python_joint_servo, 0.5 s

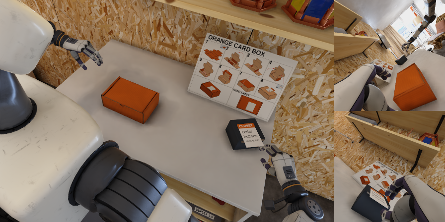R joints 1 56 -4 66 156 -58 -106, 536 -475 104, 60 48 -64, 50 40 77, 30, tips 15 25 124, 23 69 125, 6 69 126, -10 40 66, -22 39 60. L joints 21 46 -2 79 116 -88 -78, 511 327 165, 12 -56 -82, -18 80 -57, 85, tips 15 3 124, 23 -96 126, 6 -97 126, -10 -40 66, -22 -39 60. Torso joints 690. Base. Camera -32 -314 823, 58 27 -77, 50 -86 8
right.servo_j([0.017, 0.985, -0.063, 1.145, 2.718, -1.017, -1.853])
right.gripper.move(0.030)
right.move_thumb(0.015, 0.025, 0.124)
right.move_index(0.023, 0.069, 0.125)
right.move_middle(0.006, 0.069, 0.126)
right.move_ring(-0.010, 0.040, 0.066)
right.move_little(-0.022, 0.039, 0.060)
left.servo_j([0.360, 0.809, -0.039, 1.372, 2.023, -1.541, -1.354])
left.gripper.move(0.085)
left.move_thumb(0.015, 0.003, 0.124)
left.move_index(0.023, -0.096, 0.126)
left.move_middle(0.006, -0.097, 0.126)
left.move_ring(-0.010, -0.040, 0.066)
left.move_little(-0.022, -0.039, 0.060)
torso.move(0.690)
base.move(0.000, 0.000, 0.000)

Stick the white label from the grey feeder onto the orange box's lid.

right.servo_j([0.182, 0.765, 0.002, 0.973, 2.550, -1.132, -1.887])
right.move_thumb(0.015, 0.024, 0.124)
right.move_index(0.023, 0.070, 0.125)
right.move_little(-0.021, 0.039, 0.059)
left.move_index(0.023, -0.097, 0.126)
left.move_middle(0.007, -0.097, 0.126)
left.move_little(-0.021, -0.039, 0.060)
